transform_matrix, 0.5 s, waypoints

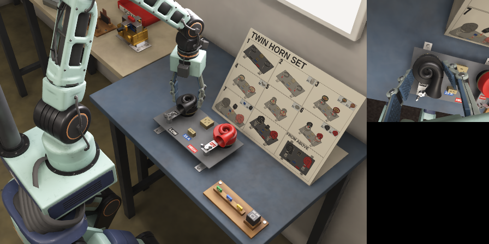R 440 -13 86, 0 0 -100, 49 -87 0, 70. Base. Camera -252 -791 1056, 46 52 -72, 76 -65 1
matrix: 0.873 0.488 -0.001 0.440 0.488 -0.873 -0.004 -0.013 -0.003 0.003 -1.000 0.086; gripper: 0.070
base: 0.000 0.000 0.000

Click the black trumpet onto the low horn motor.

matrix: 0.873 0.488 -0.010 0.440 0.488 -0.873 0.003 -0.013 -0.007 -0.007 -1.000 0.086; gripper: 0.088
